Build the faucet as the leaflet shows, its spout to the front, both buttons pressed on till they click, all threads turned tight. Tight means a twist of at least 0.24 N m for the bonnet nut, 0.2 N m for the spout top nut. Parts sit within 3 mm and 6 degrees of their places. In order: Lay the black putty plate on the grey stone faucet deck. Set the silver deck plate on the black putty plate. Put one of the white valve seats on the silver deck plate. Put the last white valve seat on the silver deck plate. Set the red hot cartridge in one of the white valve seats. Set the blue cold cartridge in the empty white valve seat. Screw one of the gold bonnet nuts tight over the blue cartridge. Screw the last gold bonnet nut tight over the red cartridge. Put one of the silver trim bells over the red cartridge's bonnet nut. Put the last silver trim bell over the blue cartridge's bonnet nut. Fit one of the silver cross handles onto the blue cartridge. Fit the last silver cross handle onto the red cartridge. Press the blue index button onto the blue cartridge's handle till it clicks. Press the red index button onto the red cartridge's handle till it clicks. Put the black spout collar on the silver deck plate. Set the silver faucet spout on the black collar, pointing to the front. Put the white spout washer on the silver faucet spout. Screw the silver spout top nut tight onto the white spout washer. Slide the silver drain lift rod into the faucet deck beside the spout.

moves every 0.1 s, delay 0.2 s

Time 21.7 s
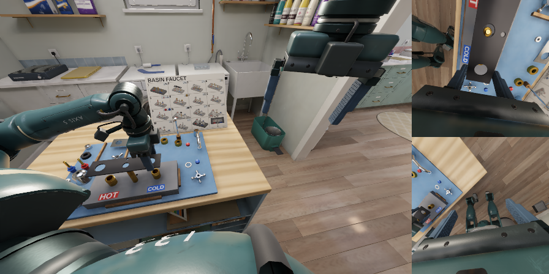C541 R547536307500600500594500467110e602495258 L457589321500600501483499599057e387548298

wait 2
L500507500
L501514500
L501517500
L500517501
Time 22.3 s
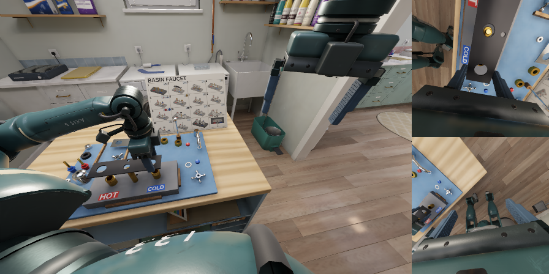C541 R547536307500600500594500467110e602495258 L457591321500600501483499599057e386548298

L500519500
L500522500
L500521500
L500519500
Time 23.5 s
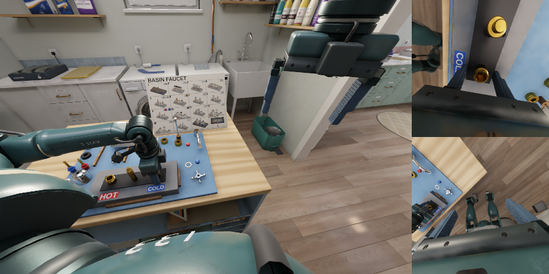C541 R547536307500600500594500467110e602495258 L457610321499600501483499599057e386553296

L500501500
hold
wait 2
L500501499501500500510
hold
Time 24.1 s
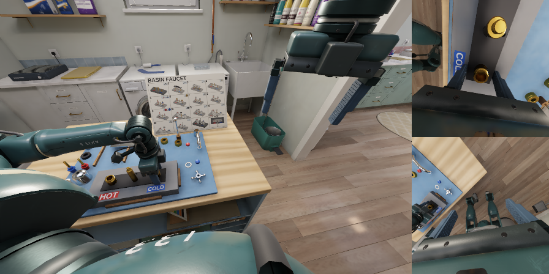C541 R547536307500600500594500467110e602495258 L457610321500600501483499599057e386553296

hold
L500500500
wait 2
L500494501
L500486501
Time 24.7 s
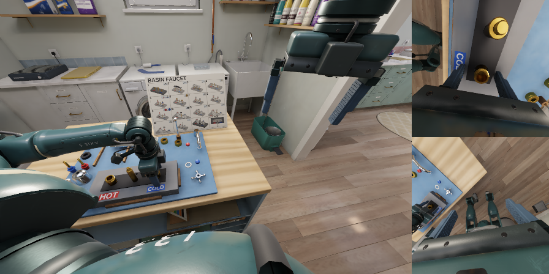C541 R547536307500600500594500467110e602495258 L457610321500600502483498599067e386553296

L497475504
L492470509499499500505
L484476520499499501500
L476487529
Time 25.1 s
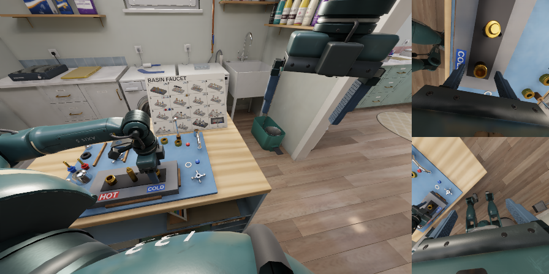C541 R547536307500600500594500467110e602495258 L457604322500600502483498599067e385551296

L470499537499500502500
L467508541500500503500
L465512543500500503500
L465512542500500502500e503501504
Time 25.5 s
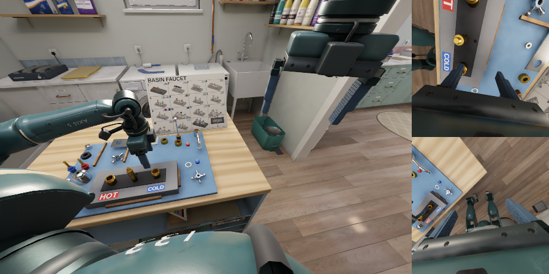C541 R547536307500600500594500467110e602495258 L447598334499600501482499598072e384548294

L465512542500500502500e506502508
L466512543500500502500e509504512
L466512542500500502500
L467511541500501503500
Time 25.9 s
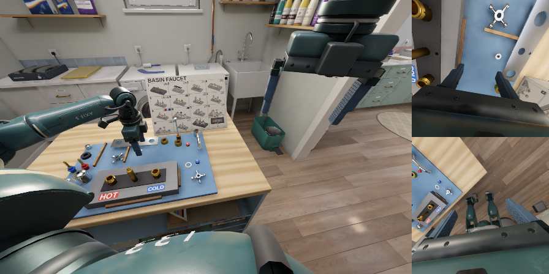C541 R547536307500600500594500467110e602495258 L432603353496600500482499598072e385549296

L473510534
L479508526500500502500
L488508516
L496509507
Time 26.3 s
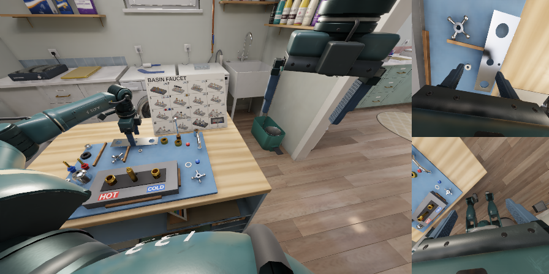C541 R547535307500600500594500467110e602495258 L418607370493600499483500599072e391552302

L499506502
hold
hold
hold
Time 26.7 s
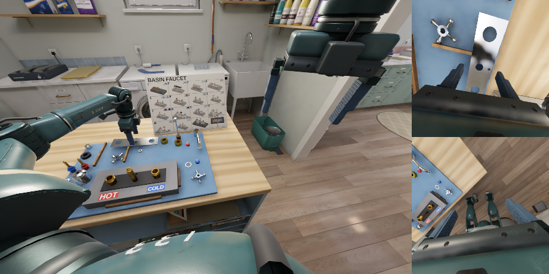C541 R547535307500600500594500467110e602495258 L415610374492600499483500599072e393553304

hold
L499506500
L499511501
L499513501
L499513500
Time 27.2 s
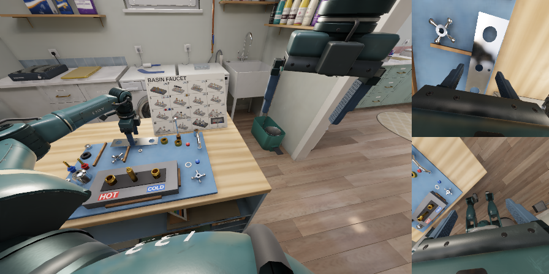C541 R547535307500600500594500467110e602495258 L414612374492600499483500598072e393554304

hold
L500502500
hold
L500500500499500500474
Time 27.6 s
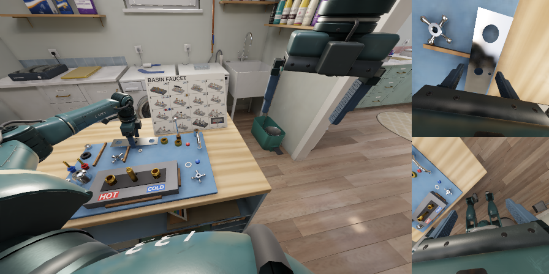C541 R547535307500600500594500467110e602495258 L414616375492600499483500599072e394555305

hold
L500500500500500500500
hold
hold
hold
